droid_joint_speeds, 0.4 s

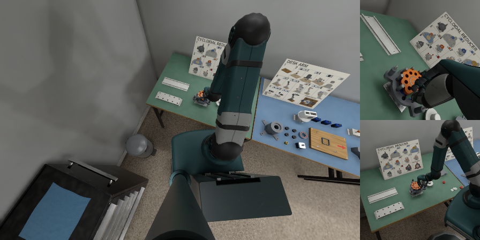R joints 9 44 136 -37 0, 470 -51 138, -1 0 -100, 99 -16 -1, 1, tips 14 38 124, 24 55 126, 7 53 125. Torso joints 801. Base. Camera -4 169 926, 36 -2 -93, -7 -100 0

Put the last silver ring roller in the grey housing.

[0.00, 0.08, -0.03, -0.05, 0.00, 1.00, 0.000, 0.002, 0.000, 0.000, 0.000, 0.000, 0.000, 0.000, 0.000, 0.000, 0.000, 0.000, 0.000]
